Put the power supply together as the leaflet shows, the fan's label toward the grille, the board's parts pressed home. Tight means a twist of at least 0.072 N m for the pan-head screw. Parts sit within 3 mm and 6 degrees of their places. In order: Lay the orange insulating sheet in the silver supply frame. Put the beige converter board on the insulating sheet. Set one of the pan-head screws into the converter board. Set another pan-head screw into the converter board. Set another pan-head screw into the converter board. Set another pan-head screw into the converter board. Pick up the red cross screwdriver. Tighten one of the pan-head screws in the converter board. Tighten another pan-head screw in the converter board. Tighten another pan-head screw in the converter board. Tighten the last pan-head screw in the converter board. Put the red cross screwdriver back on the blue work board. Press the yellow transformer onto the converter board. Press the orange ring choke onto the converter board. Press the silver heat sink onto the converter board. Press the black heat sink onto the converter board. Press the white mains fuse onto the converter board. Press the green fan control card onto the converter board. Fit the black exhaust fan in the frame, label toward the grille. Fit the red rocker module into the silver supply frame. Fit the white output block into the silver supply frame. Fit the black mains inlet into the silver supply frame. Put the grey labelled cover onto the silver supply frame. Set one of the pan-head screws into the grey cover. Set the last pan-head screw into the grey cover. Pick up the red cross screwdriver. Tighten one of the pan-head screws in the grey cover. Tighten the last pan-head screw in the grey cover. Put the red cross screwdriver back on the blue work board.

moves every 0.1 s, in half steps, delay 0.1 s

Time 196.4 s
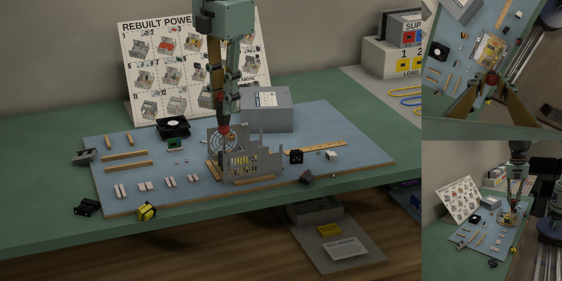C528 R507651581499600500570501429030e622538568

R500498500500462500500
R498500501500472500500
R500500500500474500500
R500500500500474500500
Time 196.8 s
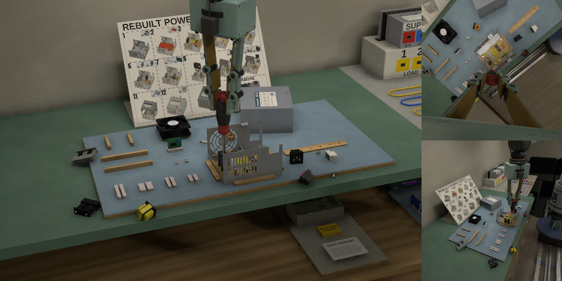C528 R507652581498600500586501450030e622538568

R500498500500474500500
R498500501500474500500
R498500501500474500500
R499500503500464500500
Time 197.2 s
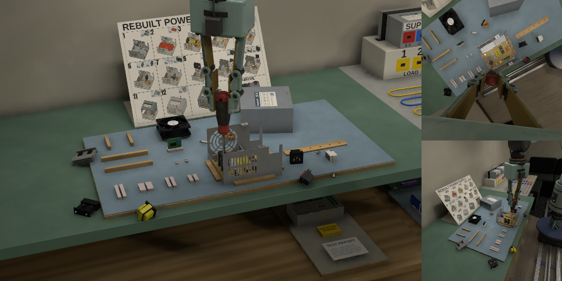C528 R507651581498600500595501468030e622538569

R501498502500444500500
R498498501500428500500
R498500501500422500500
R498500501500422500500
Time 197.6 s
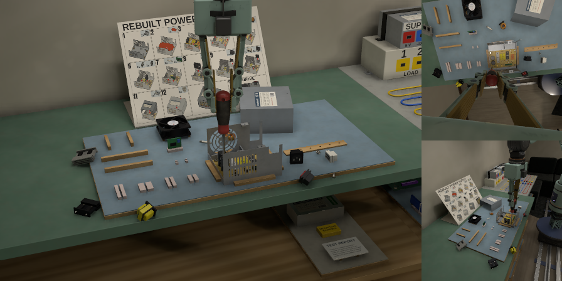C528 R507651582499600499598501519030e622539569

R498500501500422500500
R497500499500422500500
R497502499500422500500
R497500499500422500500
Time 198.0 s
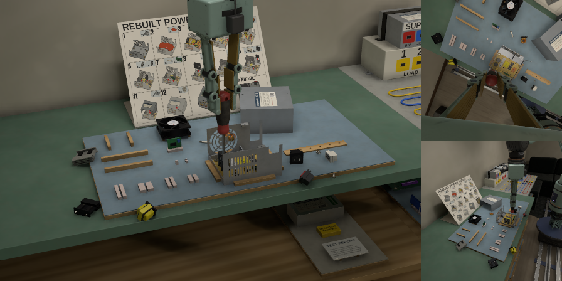C528 R506651582500600498570502571030e621540569

R497500499500422500500
R499500498500422500500
R499500498500422500500
R499498498500420500500
